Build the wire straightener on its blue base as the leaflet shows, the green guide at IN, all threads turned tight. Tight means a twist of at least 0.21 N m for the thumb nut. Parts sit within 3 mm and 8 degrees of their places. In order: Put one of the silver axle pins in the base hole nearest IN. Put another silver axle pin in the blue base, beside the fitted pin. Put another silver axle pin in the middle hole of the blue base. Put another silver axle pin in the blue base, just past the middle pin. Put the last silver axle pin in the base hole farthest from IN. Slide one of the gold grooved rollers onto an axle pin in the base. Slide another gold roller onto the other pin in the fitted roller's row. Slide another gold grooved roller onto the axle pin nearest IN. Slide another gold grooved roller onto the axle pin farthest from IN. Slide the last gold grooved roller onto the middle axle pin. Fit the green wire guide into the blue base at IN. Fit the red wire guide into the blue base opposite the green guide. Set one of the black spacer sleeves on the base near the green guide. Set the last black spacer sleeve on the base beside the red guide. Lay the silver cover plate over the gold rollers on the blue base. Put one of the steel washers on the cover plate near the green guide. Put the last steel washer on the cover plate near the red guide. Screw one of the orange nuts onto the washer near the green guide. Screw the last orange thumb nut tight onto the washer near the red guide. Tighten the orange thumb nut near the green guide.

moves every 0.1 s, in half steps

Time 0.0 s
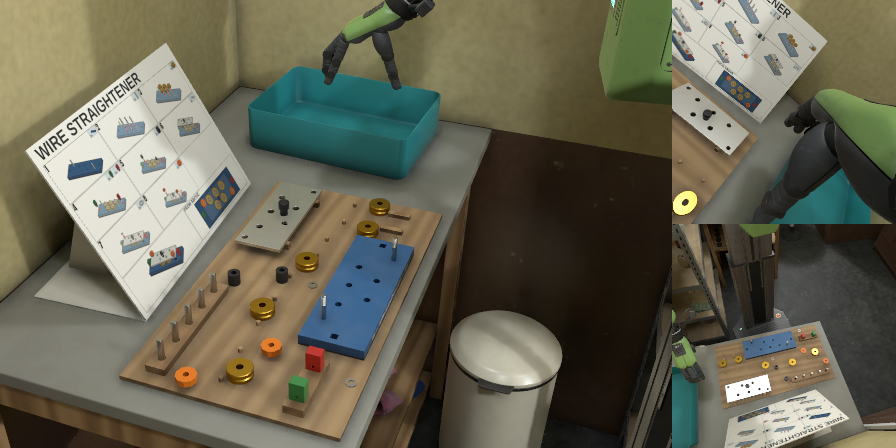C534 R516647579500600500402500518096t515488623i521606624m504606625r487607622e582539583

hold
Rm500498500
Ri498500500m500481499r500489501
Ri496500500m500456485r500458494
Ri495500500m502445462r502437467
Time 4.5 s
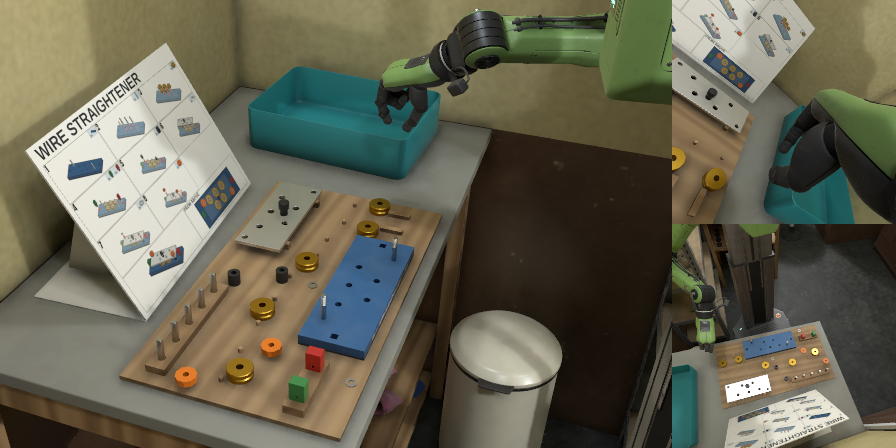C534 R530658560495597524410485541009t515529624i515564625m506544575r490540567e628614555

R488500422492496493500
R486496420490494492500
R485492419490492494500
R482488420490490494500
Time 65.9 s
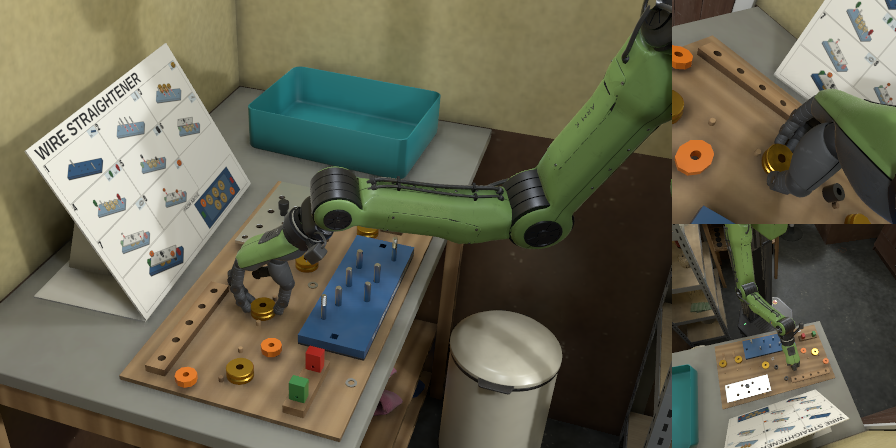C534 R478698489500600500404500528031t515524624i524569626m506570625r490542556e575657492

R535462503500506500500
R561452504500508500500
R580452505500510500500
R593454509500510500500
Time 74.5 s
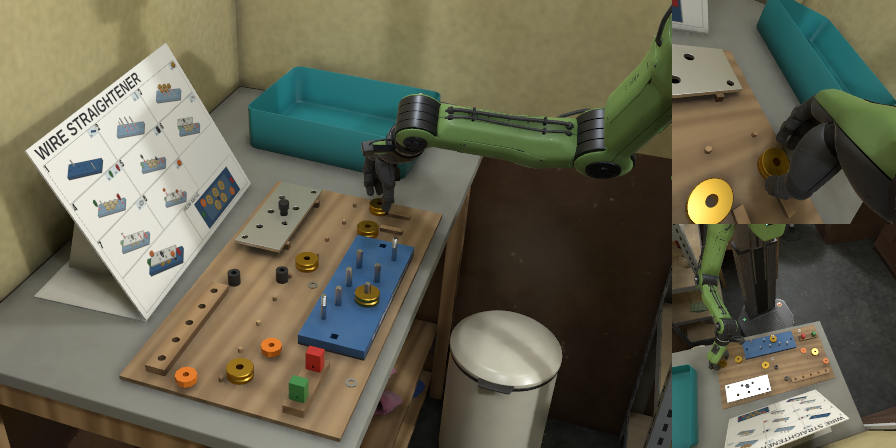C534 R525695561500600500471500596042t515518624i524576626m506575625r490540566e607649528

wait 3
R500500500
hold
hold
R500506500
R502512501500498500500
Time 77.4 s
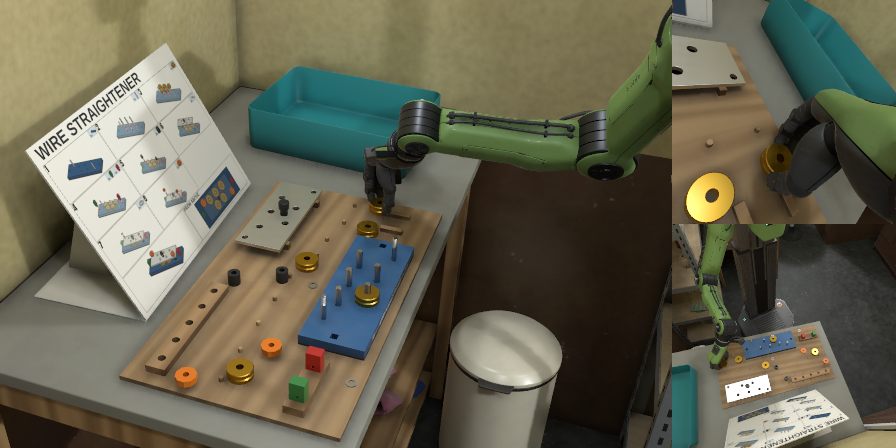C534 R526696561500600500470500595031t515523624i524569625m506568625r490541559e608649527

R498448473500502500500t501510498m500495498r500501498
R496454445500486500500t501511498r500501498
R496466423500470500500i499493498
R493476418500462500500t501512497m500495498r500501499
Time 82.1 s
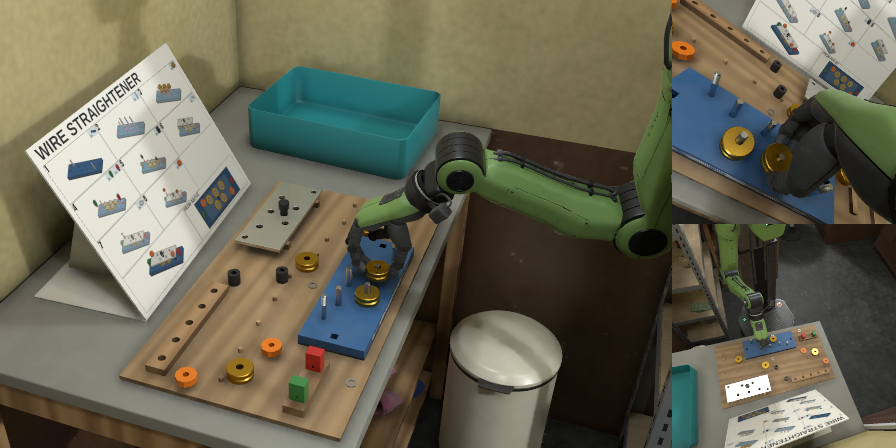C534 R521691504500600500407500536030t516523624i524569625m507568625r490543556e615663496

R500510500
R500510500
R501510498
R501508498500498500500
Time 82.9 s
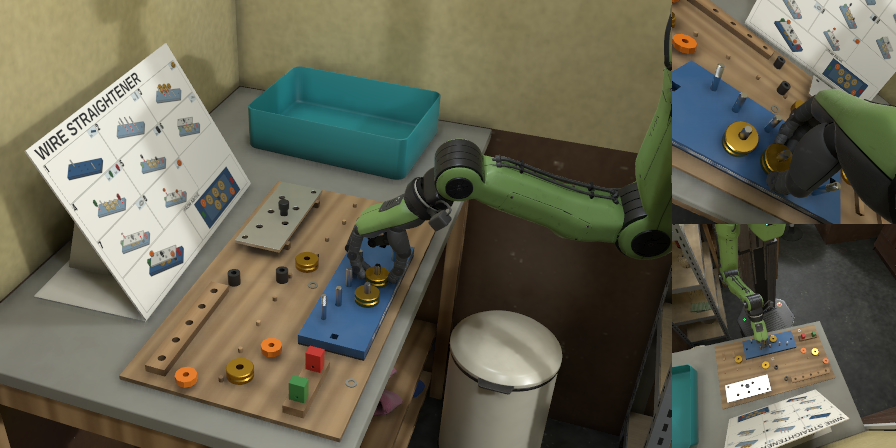C534 R521694504500600500407500536030t515523624i524569625m507568625r490543556e616663496

hold
Rt501507499i499496499m500498499
R500498500t500501500i500499500m500499500
R500494500t500499500i500501500m500501500
R498490499t500498500i500503500m500503500
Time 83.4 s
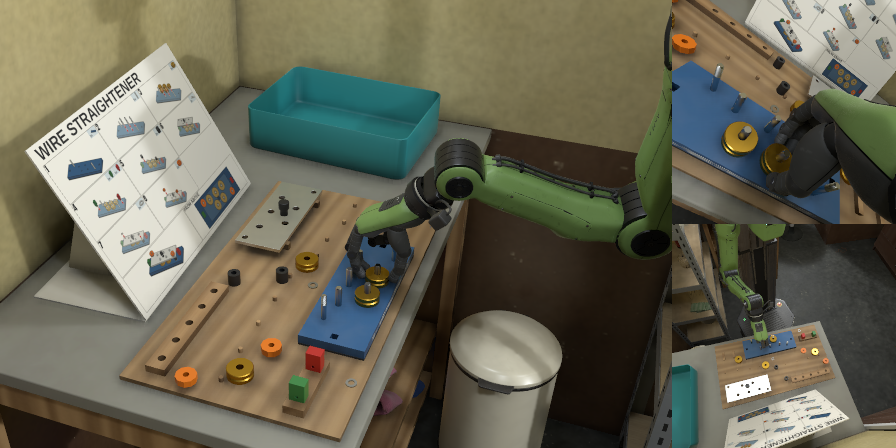C534 R521693504500600500407500536034t515521624i524571625m507569625r490543556e616663496

R501476498500502500500t500497500i500504500m500504500
R502460501500504500500t500495500i500505500m500507500r500499502
R501452513500510500500t500496500i500504500r500499505
R498454527500516500500t500498500r500497506
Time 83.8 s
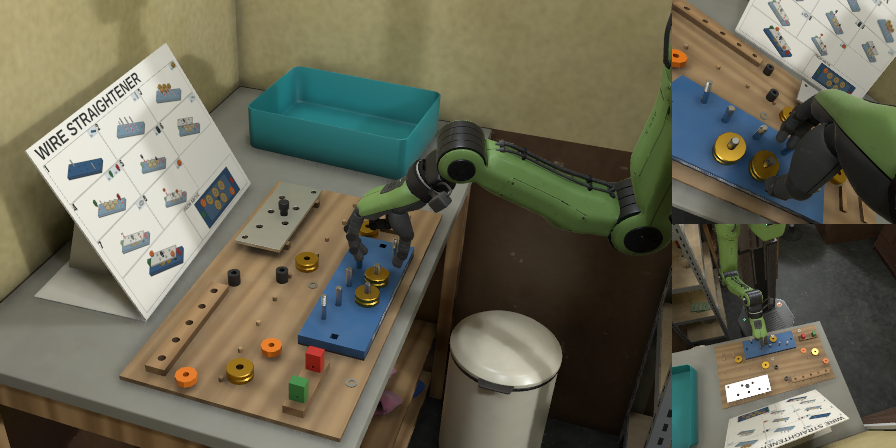C534 R522685506500600500408500540044t515517624i524576625m507576625r490542559e614663498

R498470542500522500500r500498506
R502486550500524500500r500499505
R501496535500516500500
Rr500500502
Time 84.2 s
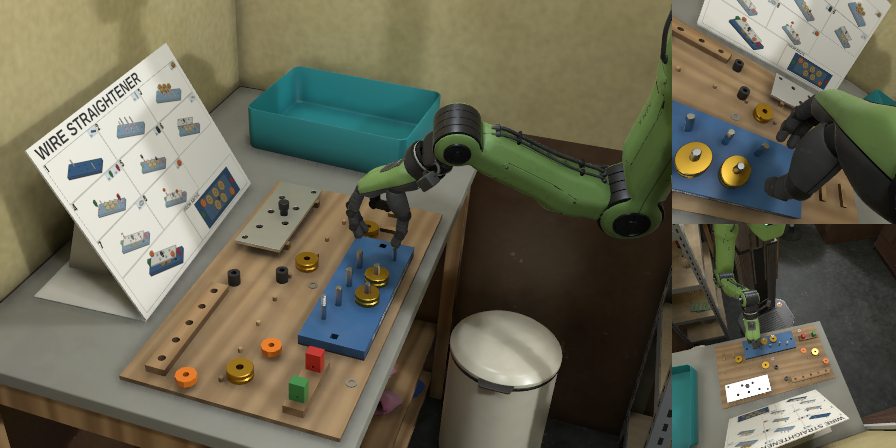C534 R522682513500600500414500552045t515517624i524577625m507576625r490540565e612661505

R499500502r500500501
hold
hold
hold
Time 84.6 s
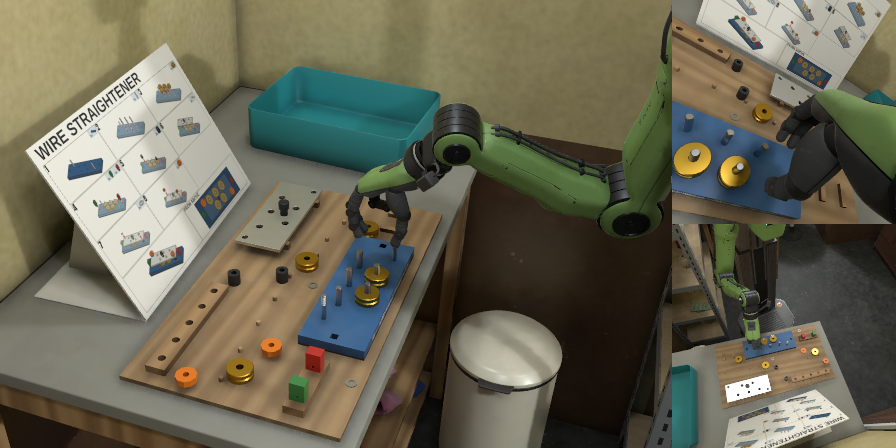C534 R521682513500600500414500552045t515517624i524577625m507576625r490540566e612661505

hold
R500500500
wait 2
B500500503
B500500511
B500500524
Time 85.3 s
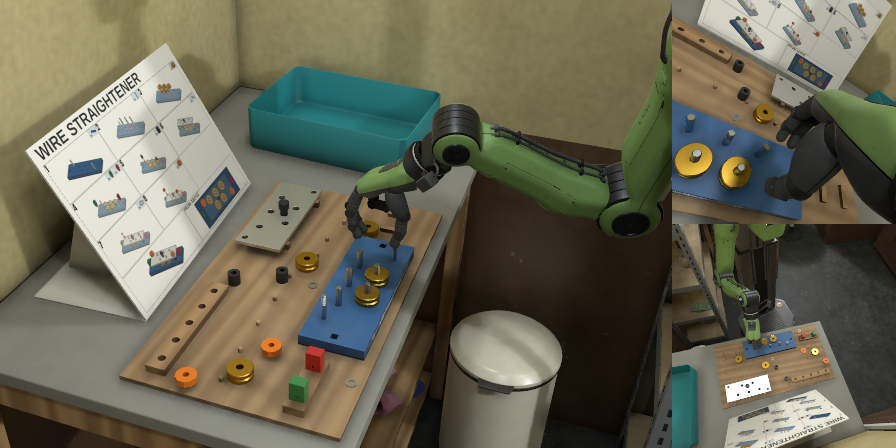C534 R521682512500600500414500551045t515517624i524577625m507576625r490540566e611660505

B500500538
B500500550
B500500560
R499500497 B500500568
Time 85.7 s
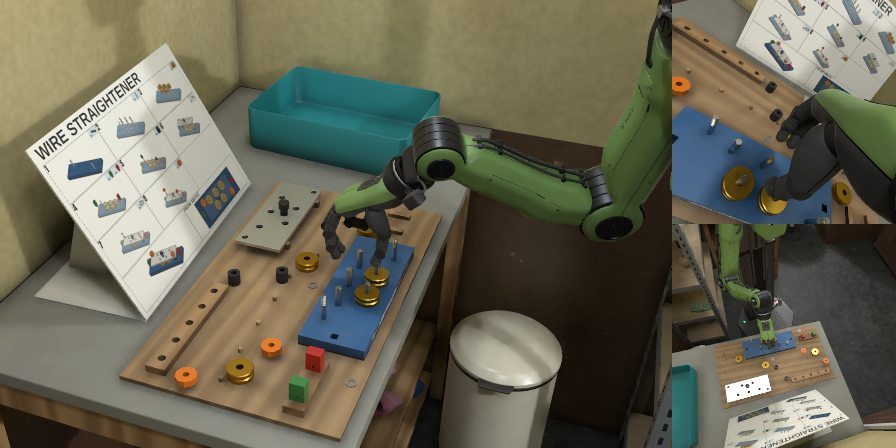C534 R511682497500600500408500539045t515517624i524577625m507576625r490540566e602661502

B500500574
B500500578
B500500581
B500500581
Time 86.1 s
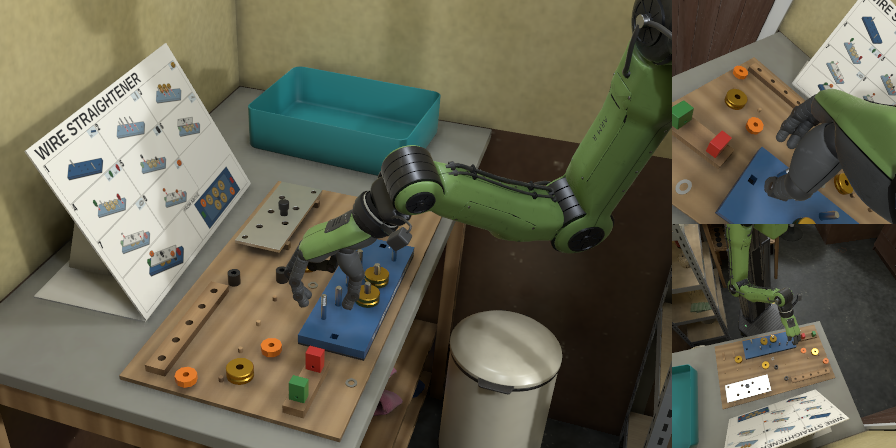C534 R500682469500600500402500518045t515517624i524577625m507576625r490540566e588661494

B500500578
B500500573
R500498500 B500500566
B500500558
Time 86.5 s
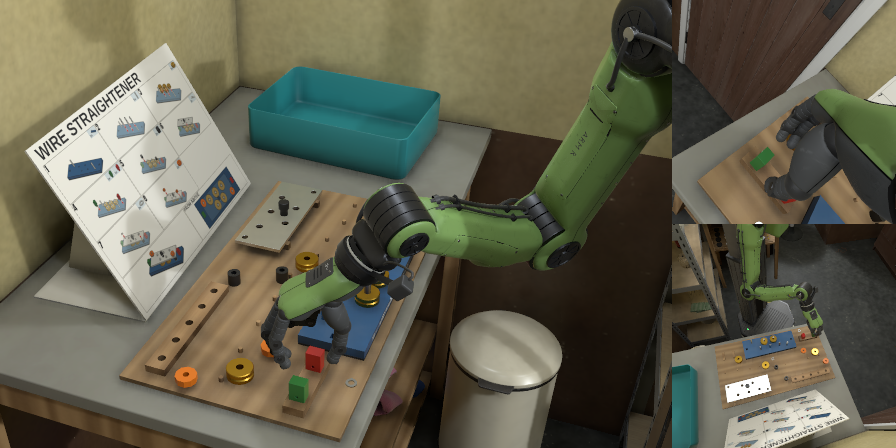C534 R496682441500600500400500496045t515517624i524577625m507576625r490540566e576661484

B500500547
B500500535
B500500522
R501500503 B500500510
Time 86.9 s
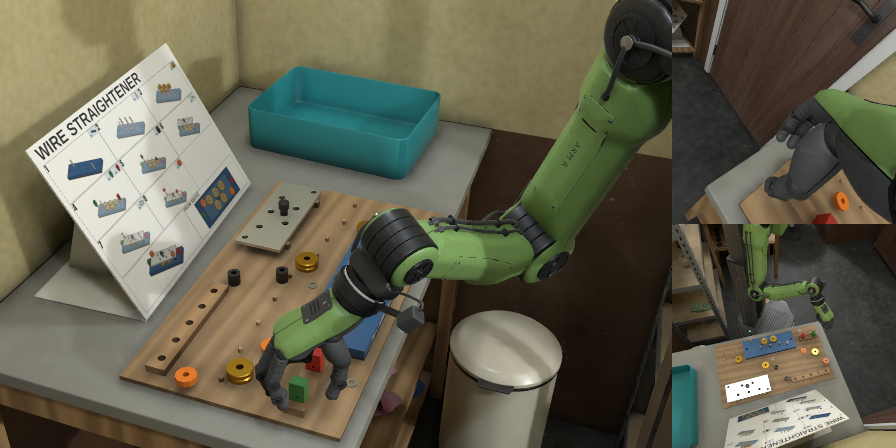C534 R496682427500600500401500485045t515517624i524577625m507576625r490540566e571661478

hold
R501500503500500500500
R500500500
hold
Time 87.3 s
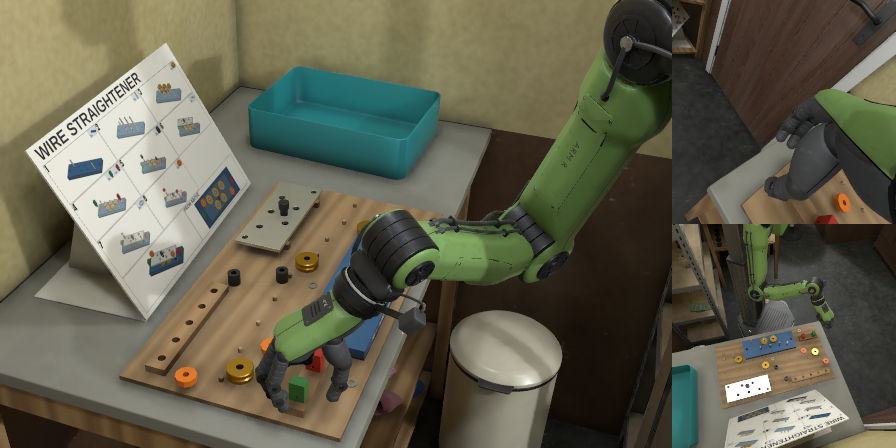C534 R496682427500600500401500485045t515517624i524577625m507576625r490540566e571660478

hold
R480506524500514500500t500503500i499498500m500499500
R461512549500528500500t500508499i499496499m500497499r500500498
R450514562500534500500t500502500i500499500m500499500r500501500
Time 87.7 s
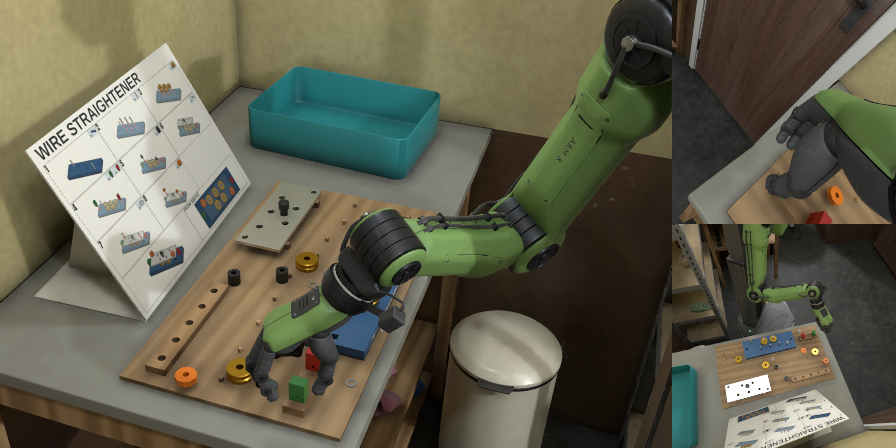C534 R491684433500600500400500498038t515521624i523574625m507575625r490540565e568659481

R449516564500534500500t500498500r500500501
R447518565500536500500
R448522566500536500500
R449528564500532500500
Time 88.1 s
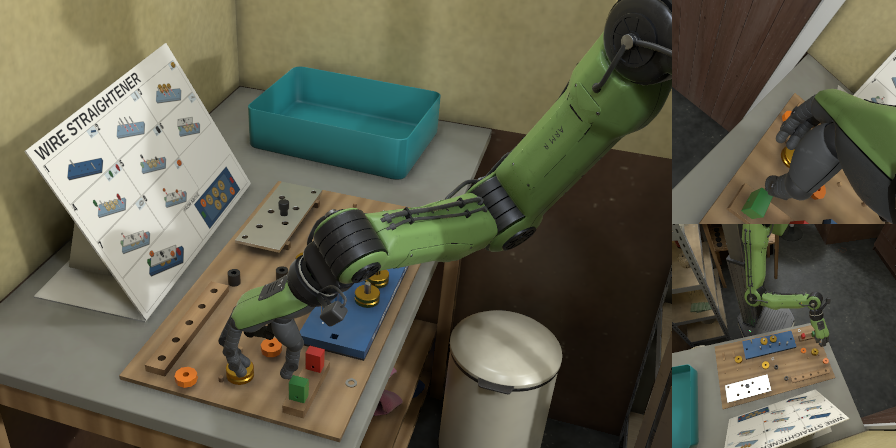C534 R481688446500600500403500523042t515518624i524575625m507575625r490540566e561655487

R453532561502528501500
R459530550502522501500
R469526540500516500500
R482514523
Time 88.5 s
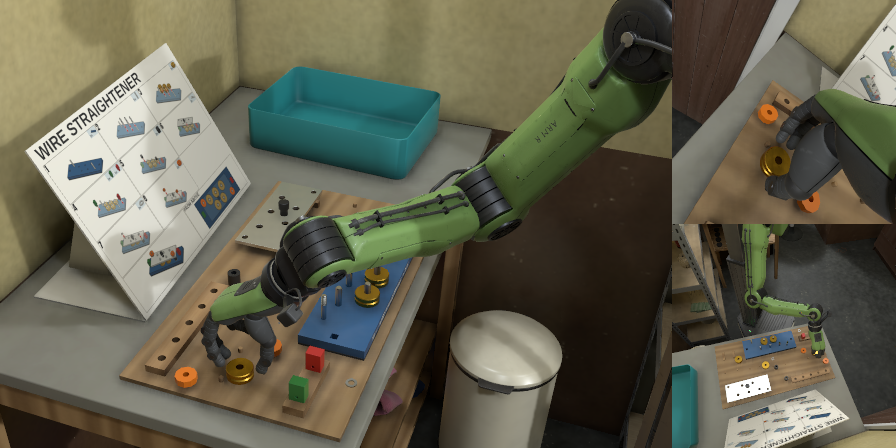C534 R473695455501600500407501537042t515518624i524575625m507575625r490540566e557652489

hold
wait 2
R502500501500500500500
hold
R500504500
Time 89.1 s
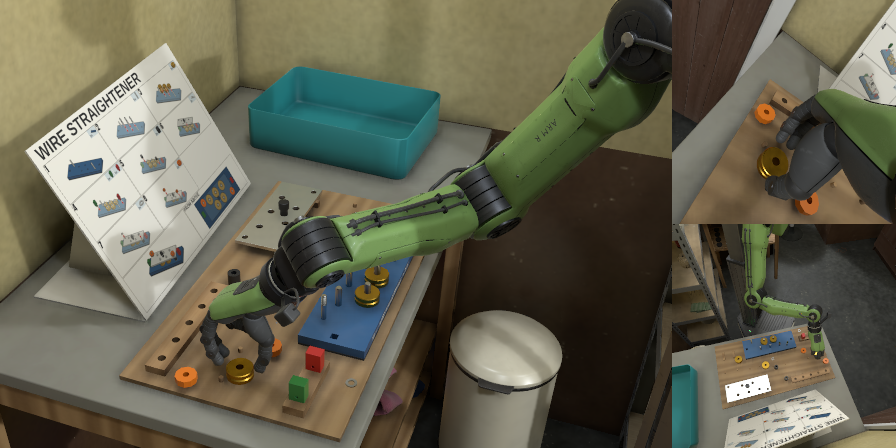C534 R473695456500600500407500537042t515518624i524575625m507575625r490540566e557652490

R500508500500498500500
R503514499500496500500
R503516499500494500500
R500512500
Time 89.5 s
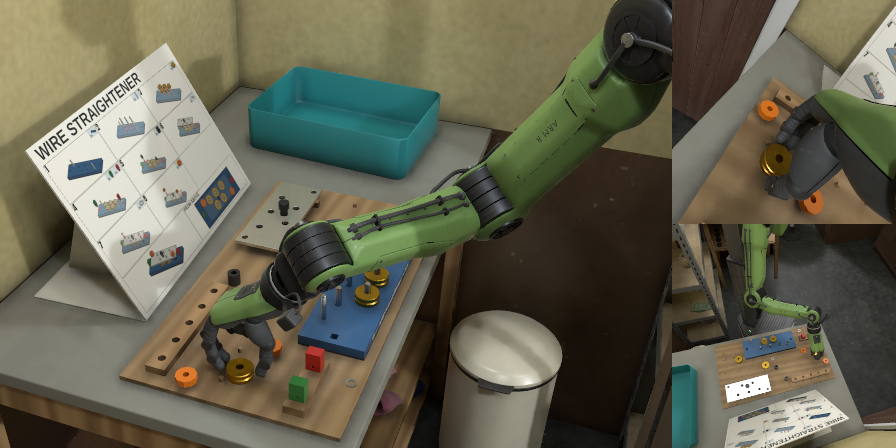C534 R473697456500600500406500534042t515518624i524575625m507575625r490540566e558652490

R500506500
hold
hold
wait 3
R499498497
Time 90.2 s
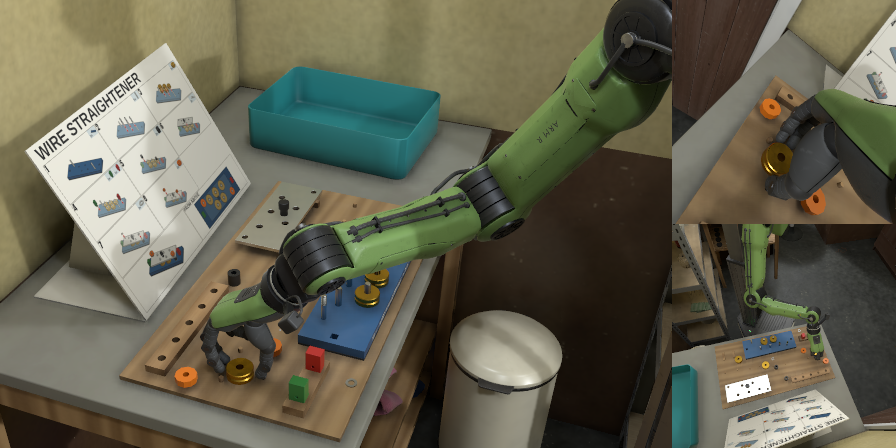C534 R473698456500600500406500534042t515518624i524575625m507575625r490540566e558652490

hold
hold
hold
Rt500504500i500495500m500495500
hold
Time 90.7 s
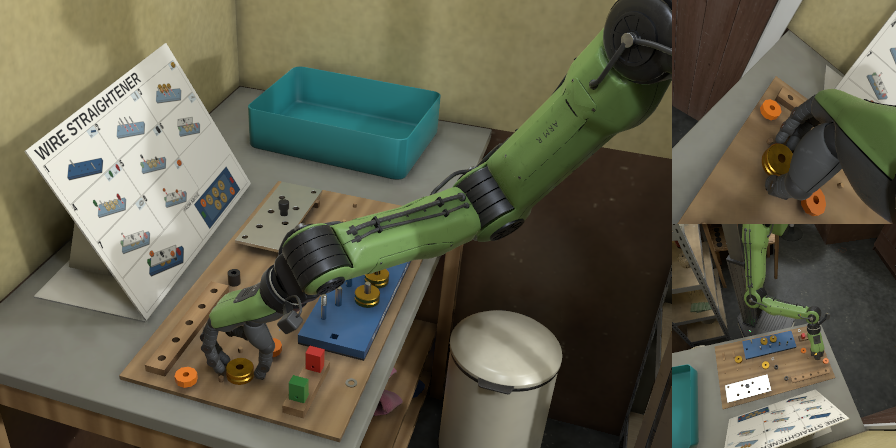C534 R473698455500600500406500534038t515520624i524573625m507573625r490540566e558652490

Rt500504500i500495500m500495500
Rt500504500i500495500m500495500
Rt500500501i500499500m500495500
Rt500503499i499498499m500499499r500500499
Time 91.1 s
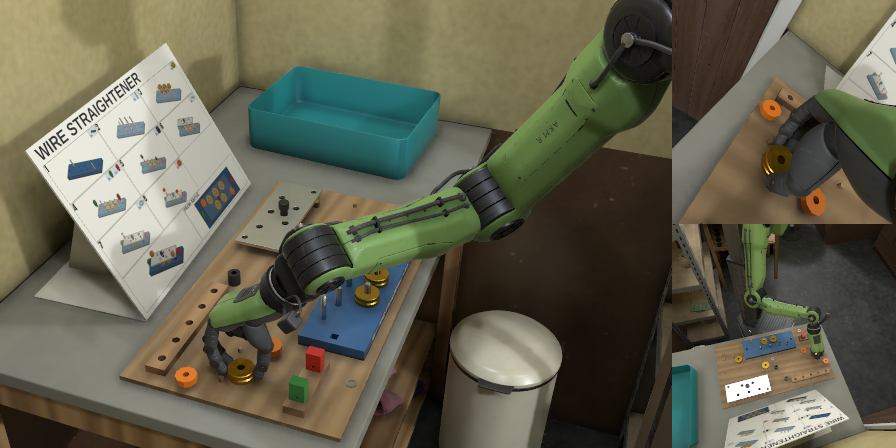C534 R473698455500600500406500534033t515521625i524570626m507569626r490540566e558652490

Rt501509498i499496499m500498498r500500497
Rt501512497i499495499m499497498
Rt500508498i500496499r500500497
Rt500508499i500495499m500496499r500500497
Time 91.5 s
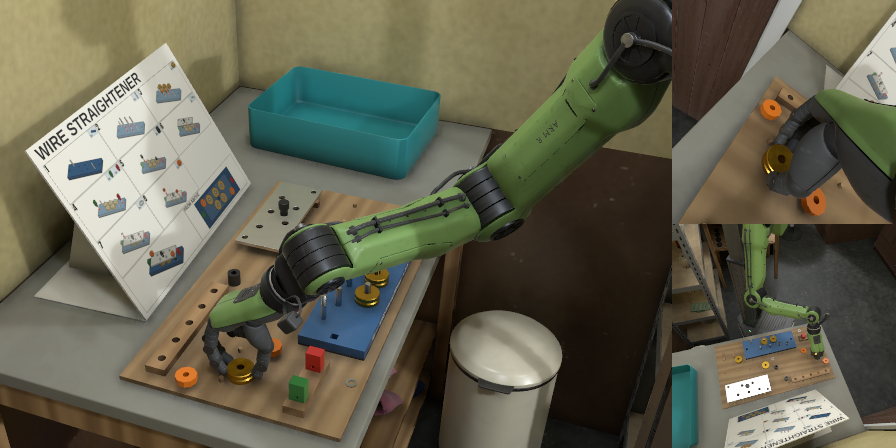C534 R473698455500600500406500534031t515523624i524569625m506569625r490540563e558652490

Rt500508499r500500497
Ri499495499r500500497
Rt501510498i499495499m500495499r500501497
R509490499500502500500
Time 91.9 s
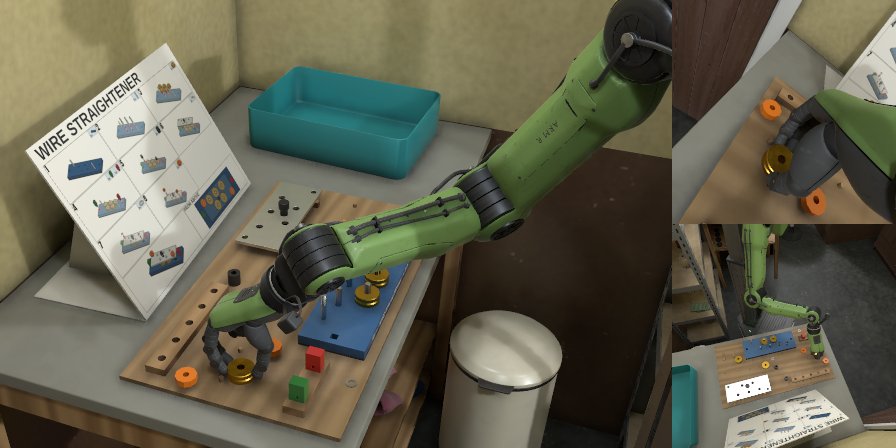C534 R473698455500600500406500534031t515523624i524569625m506569625r490541559e558652490

R521474502500506500500i499494499r500501498
R537458504500510500500t501511498r500501498
R549452506500512500500
R545460505500510500500t501512497m500494498r500501499
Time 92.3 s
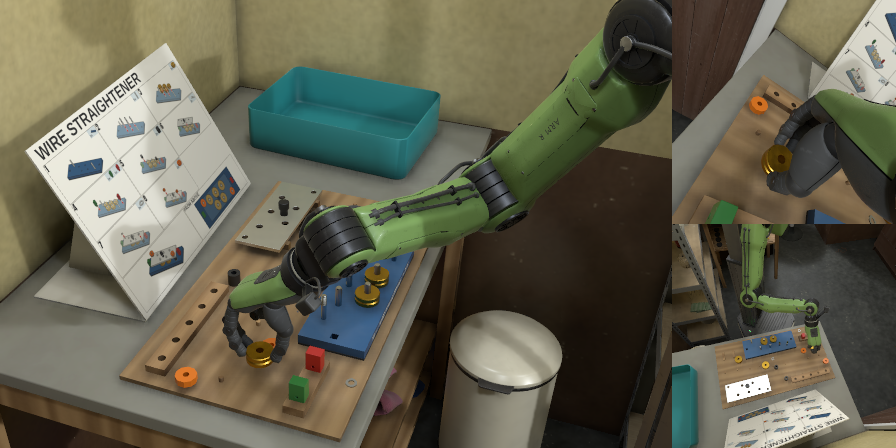C534 R481689456500600500408500540031t515523624i524569625m506569625r490542557e560651494

Ri499493498r500501499
hold
hold
R501500498
